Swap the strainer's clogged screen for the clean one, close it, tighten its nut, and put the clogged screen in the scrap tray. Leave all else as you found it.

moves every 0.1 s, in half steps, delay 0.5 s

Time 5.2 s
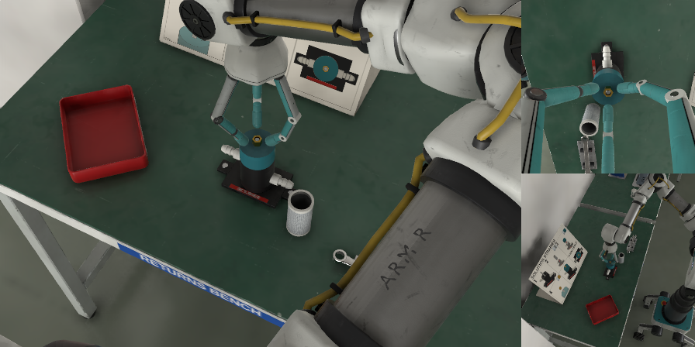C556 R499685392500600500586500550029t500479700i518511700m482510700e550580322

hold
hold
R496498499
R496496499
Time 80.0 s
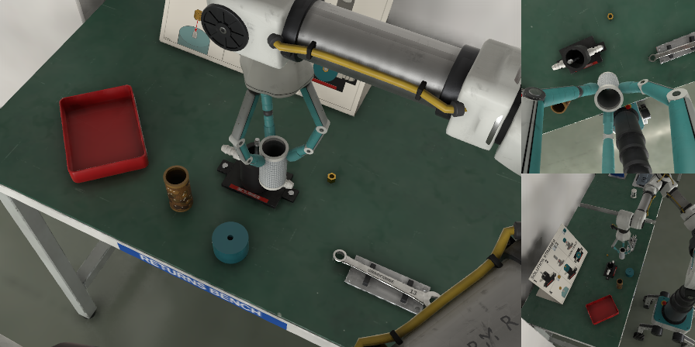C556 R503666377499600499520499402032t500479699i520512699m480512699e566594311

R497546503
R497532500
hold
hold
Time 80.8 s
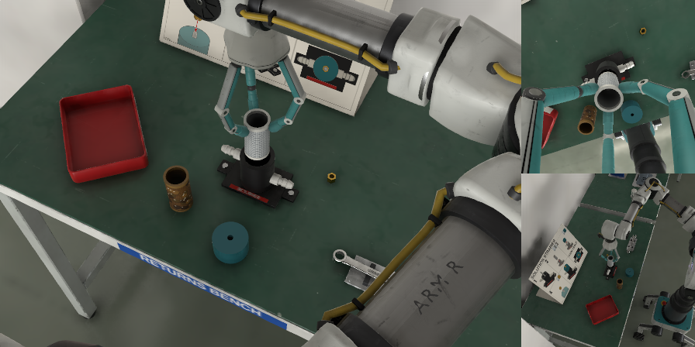C556 R499677392500600500520500402032t500479699i520512699m480512699e559599323

R500508503
R499512501
R499514501e501506501
R497516500e500504500
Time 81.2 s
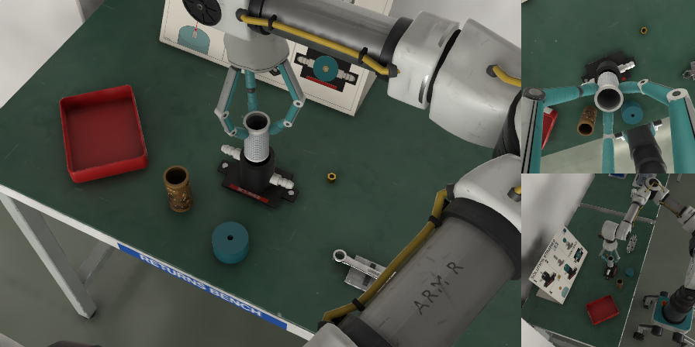C556 R499677392500600500520500402032t500479699i520512699m480512699e559600323

R497516500
R496518499
R494528497
R497536500
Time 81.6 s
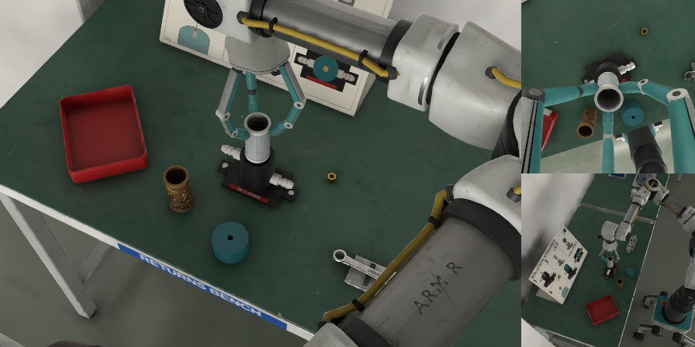C556 R499679392500600500520500402032t500479699i520512699m480512699e559601323

R497538500
R497536497
R497534497
R497530500
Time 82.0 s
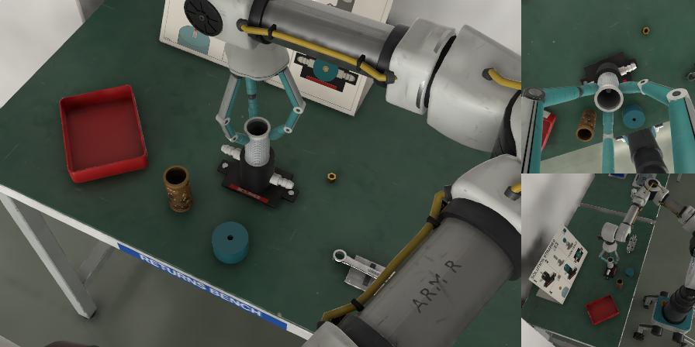C556 R499682392500600500520500402032t500479699i520512699m480512699e559601323

R497526500
R497520500
R499514499
hold
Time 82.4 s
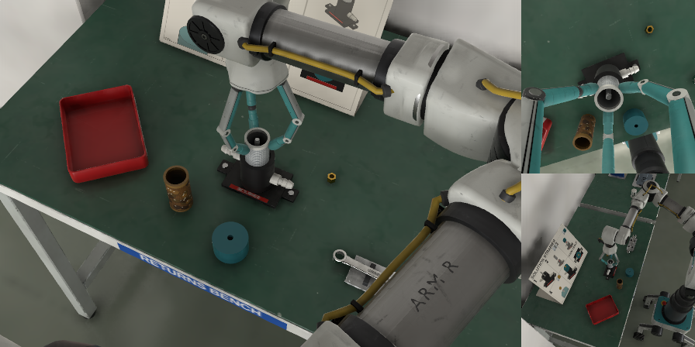C556 R499688392500600500520500402032t500479699i520512699m480512699e560605324

hold
hold
hold
Rt500506498i491494497m509495497
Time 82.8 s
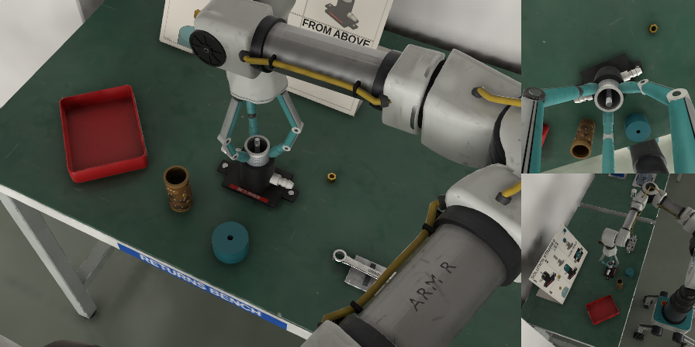C556 R499693392500600500519500402032t500479699i520512699m480512699e560608324

Rt500499500i500500501m500500501
Ri501501500m499500500
Rt500499500i501501500m499501500
Rt500498500i501501499m499501499
Rt500497500i502501500m498501500
Rt500491500i507504500m493504500
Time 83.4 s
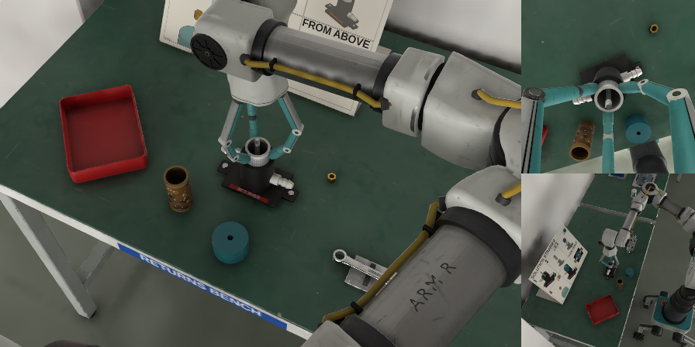C556 R499694392500600500520500402032t500478699i520512699m480512699e560608324

Rt500486500i512507500m488507500
Rt500486500i512507500m489506500
Rm493504500
hold
